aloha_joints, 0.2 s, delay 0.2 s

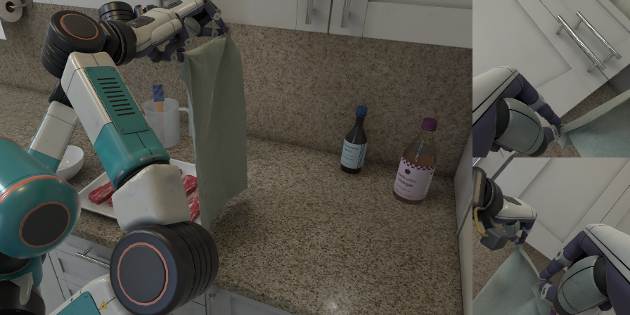R joints 139 17 -55 95 -115 83 -125, 445 93 480, 61 35 -71, 62 35 70, 0, tips 14 42 121, 21 56 121, 6 36 81, -8 29 69, -16 29 59. L joints 144 53 -78 99 57 -69 50, 577 230 479, 82 -1 -58, -58 0 -82, 0, tips 11 -44 121, 18 -52 120, 7 -33 71, -8 -28 64, -17 -31 57. Torso joints 244. Camera 282 -596 698, 31 79 -53, 93 -37 0
[2.515, 0.918, -1.367, 1.732, 0.988, -1.197, 0.876, 0.00, 0.011, -0.044, 0.121, 0.018, -0.052, 0.120, 0.007, -0.033, 0.071, -0.008, -0.028, 0.064, -0.017, -0.031, 0.057, 2.422, 0.299, -0.959, 1.662, -2.007, 1.457, -2.174, 0.00, 0.014, 0.042, 0.121, 0.021, 0.056, 0.121, 0.006, 0.036, 0.081, -0.008, 0.029, 0.069, -0.016, 0.029, 0.059, 0.244]

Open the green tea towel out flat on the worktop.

[2.514, 0.919, -1.367, 1.732, 0.987, -1.195, 0.876, 0.00, 0.021, -0.079, 0.100, 0.024, -0.022, 0.102, 0.007, -0.033, 0.070, -0.008, -0.028, 0.063, -0.016, -0.031, 0.058, 2.422, 0.299, -0.958, 1.663, -2.006, 1.458, -2.175, 0.00, 0.014, 0.046, 0.119, 0.021, 0.051, 0.120, 0.006, 0.035, 0.081, -0.008, 0.029, 0.068, -0.016, 0.030, 0.060, 0.244]
